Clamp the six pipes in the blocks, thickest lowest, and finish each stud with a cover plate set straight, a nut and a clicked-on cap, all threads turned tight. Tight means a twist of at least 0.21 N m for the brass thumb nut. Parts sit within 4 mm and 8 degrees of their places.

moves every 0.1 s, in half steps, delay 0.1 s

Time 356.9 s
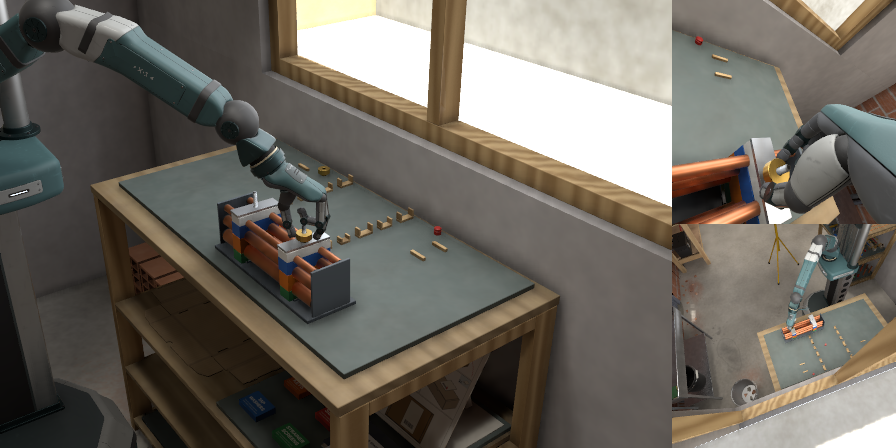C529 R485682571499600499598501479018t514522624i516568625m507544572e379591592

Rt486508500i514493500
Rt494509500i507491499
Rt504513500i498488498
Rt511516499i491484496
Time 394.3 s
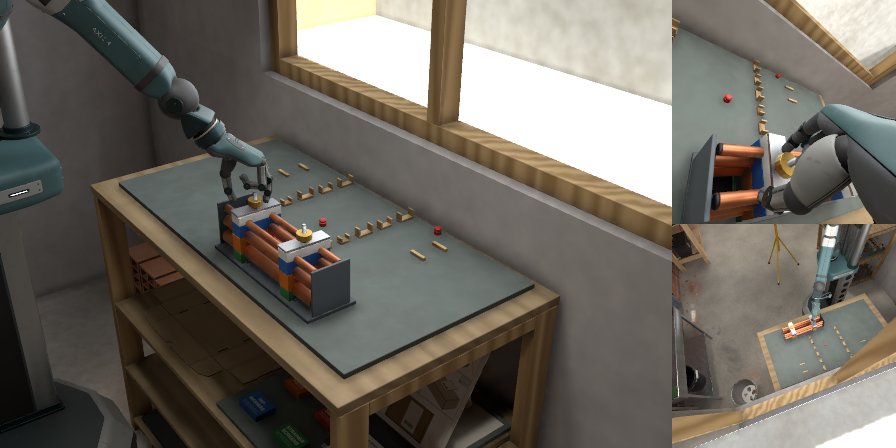C529 R456682608501600500600499498030t515518624i514582625m506544574e360571606

R503500489500502500500i501494500
R502500487500502500500i501494500
R502500486500502500500i501494500
R500500487500502500500i501494499
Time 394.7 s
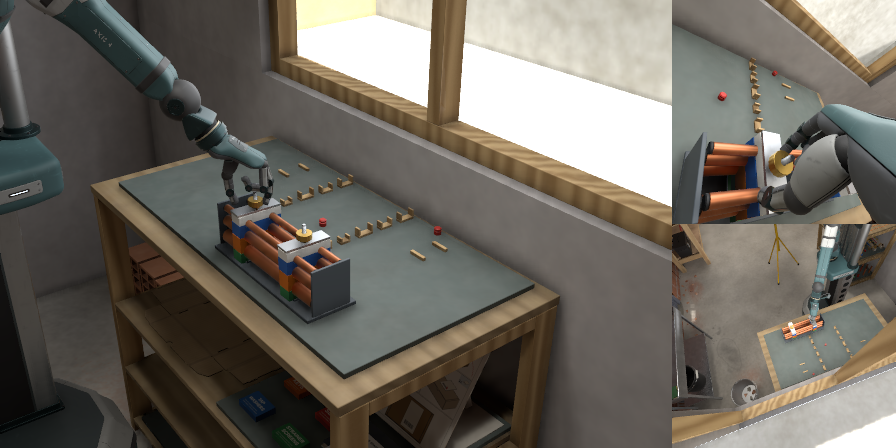C529 R457682606500600500600500497028t515518624i515578626m506544574e361571605

R495500487500504500500
R493500488i500494499
R492500489i500494499
R490500489500502500500
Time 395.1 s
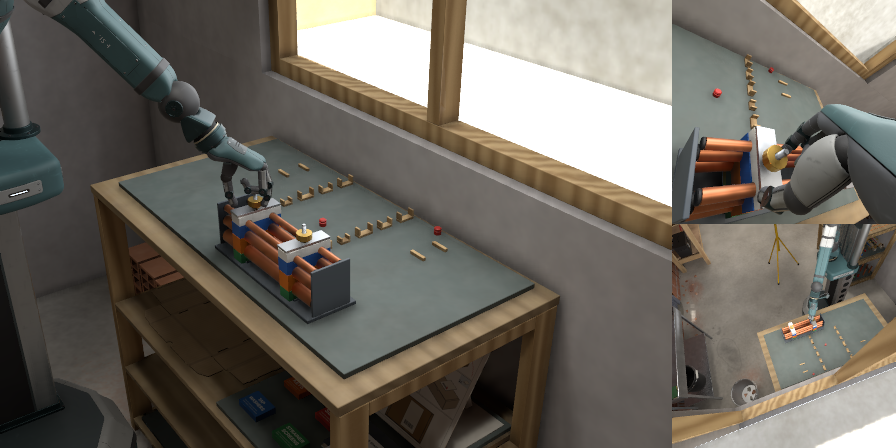C529 R456682603501600500600499495027t515518624i515577625m506544574e361571605

R488500490i500493500
R487500493i501493500
R488500495500502500500
R487500498
